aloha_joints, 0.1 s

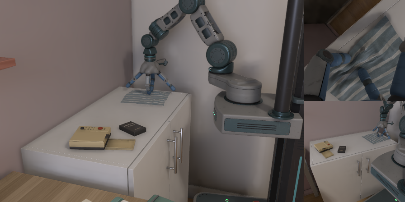R joints 55 -35 27 109 0 43 -107, 509 -265 18, 0 -1 -100, 5 100 0, 29, tips 0 -24 158, 124 0 138, 0 24 157, -124 0 138. Torso joints 535. Camera 195 1298 506, 18 -93 -33, -98 -19 -1
[0.954, -0.605, 0.479, 1.908, 0.004, 0.749, -1.875, 0.18, 0.000, -0.024, 0.158, 0.124, 0.000, 0.138, 0.000, 0.024, 0.157, -0.124, 0.000, 0.138, 0.535]

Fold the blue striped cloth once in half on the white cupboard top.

[0.952, -0.607, 0.482, 1.916, -0.006, 0.744, -1.867, 0.12, 0.000, -0.018, 0.158, 0.125, 0.000, 0.138, 0.000, 0.019, 0.157, -0.125, 0.000, 0.138, 0.535]
